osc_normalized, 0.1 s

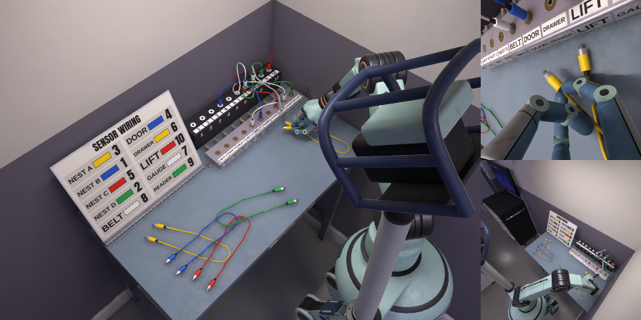R 496 -221 40, 46 45 -76, -55 -53 -64, 16, tips 0 29 102, 8 5 144, -8 6 144. Base. Camera -89 673 1240, 41 -43 -80, -72 -70 0

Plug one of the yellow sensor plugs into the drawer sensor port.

[-0.012, -0.005, 0.141, -0.017, -0.006, 0.012, 0.98, 0.000, 0.000, 0.000, -0.007, -0.008, -0.006, 0.009, -0.004, -0.009, 0.000, 0.000, 0.000]
